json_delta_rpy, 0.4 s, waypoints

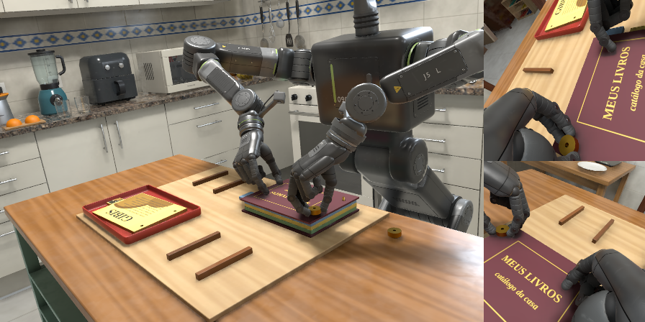R 430 -2 56, -13 45 -88, 96 28 1, 30, tips 17 16 124, 16 79 125, 6 44 72, -10 40 64, -21 39 58. L 479 166 59, 0 1 -100, -71 70 1, 17, tips 16 -30 124, 23 -62 125, 6 -62 125, -10 -42 56, -22 -42 51. Base. Camera 1058 671 395, -61 -74 -29, -75 65 -12

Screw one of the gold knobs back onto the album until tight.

{"right": {"position": {"x": -1.0, "y": 0.3, "z": -3.9}, "rotation": {"roll": -0.2, "pitch": 0.2, "yaw": -0.2}, "grip": 0.33, "thumb": {"thumb_x": -2.2, "thumb_y": -0.3, "thumb_z": 0.2}, "index": {"index_x": -0.4, "index_y": 0.6, "index_z": 0.1}, "middle": {"middle_x": 0.0, "middle_y": 0.0, "middle_z": -0.6}, "little": {"little_x": 0.3, "little_y": 0.0, "little_z": 0.2}}, "left": {"position": {"x": 1.9, "y": 0.5, "z": 0.0}, "rotation": {"roll": -0.5, "pitch": 0.1, "yaw": -30.9}, "grip": 0.02, "thumb": {"thumb_x": -1.5, "thumb_y": -12.7, "thumb_z": -3.9}, "index": {"index_x": -0.4, "index_y": 4.6, "index_z": -1.5}, "middle": {"middle_x": -0.1, "middle_y": 5.3, "middle_z": -2.1}, "ring": {"ring_x": -0.1, "ring_y": -0.2, "ring_z": -0.1}, "little": {"little_x": 0.4, "little_y": 0.0, "little_z": -0.2}}, "base": {"forward": -0.1, "left": 0.0, "turn_left": 0.0}}
